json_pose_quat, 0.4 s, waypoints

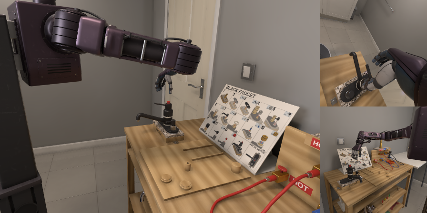R 501 -65 258, 1 0 -100, -15 99 -1, 60, tips 12 3 105, 18 75 105, 3 76 105, -11 76 102, -23 78 91. Base. Camera -127 -720 474, 64 70 -31, 74 -67 3
{"arm": {"position": [0.501, -0.065, 0.258], "rotation": [0.006, -0.073, 0.997, -0.002], "gripper": 0.060, "thumb": [0.012, 0.003, 0.105], "index": [0.018, 0.075, 0.105], "middle": [0.003, 0.076, 0.105], "ring": [-0.011, 0.076, 0.102], "little": [-0.023, 0.078, 0.091]}, "base": [0.000, 0.000, 0.000]}

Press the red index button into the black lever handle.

{"arm": {"position": [0.493, -0.101, 0.263], "rotation": [0.006, -0.074, 0.997, -0.002], "gripper": 0.080, "thumb": [0.012, -0.010, 0.103], "index": [0.018, 0.087, 0.105], "middle": [0.003, 0.090, 0.105], "ring": [-0.011, 0.090, 0.102], "little": [-0.023, 0.087, 0.086]}}
